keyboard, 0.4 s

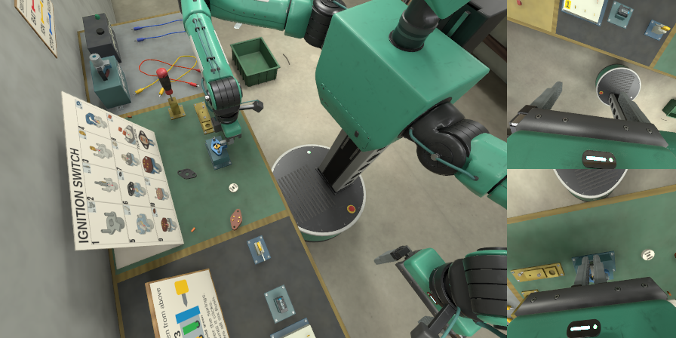R -58 693 446, 0 100 0, 38 0 -93, 9. L 296 510 2, 0 100 0, -49 0 87, 110. Base. Camera 765, 3 90 44, 100 -3 0

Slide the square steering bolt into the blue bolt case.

R> f3 s1 x1
